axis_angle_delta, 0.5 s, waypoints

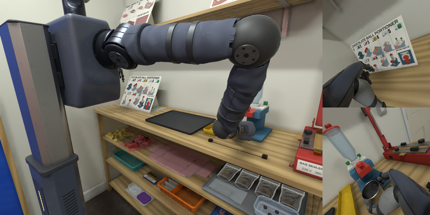R 459 -477 65, 81 42 -42, 46 -89 0, 47, tips 14 12 124, 24 75 125, 6 74 125, -10 43 56, -22 42 51. L 469 318 249, 0 0 -100, -95 -31 -1, 72, tips 15 12 123, 15 -105 123, 6 -44 74, -10 -40 66, -21 -39 60. Base. Camera -290 -613 348, 77 58 -25, 59 -81 -4

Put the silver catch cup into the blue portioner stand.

right position: -0.7 -1.9 -0.5; rotation: -0.01 0.04 -1.00 2.0; gripper: 3.2; thumb: 0.1 1.6 -0.2; index: 0.0 -0.8 -0.2; middle: 0.0 -0.8 -0.2; ring: 0.0 -0.1 0.0; little: 0.0 0.0 0.0
left position: 0.0 0.0 0.0; gripper: 7.2; thumb: 0.0 0.1 -0.1; index: 0.0 0.0 0.0; middle: 0.0 0.0 -0.1; ring: 0.0 0.0 0.0; little: 0.0 0.0 0.0
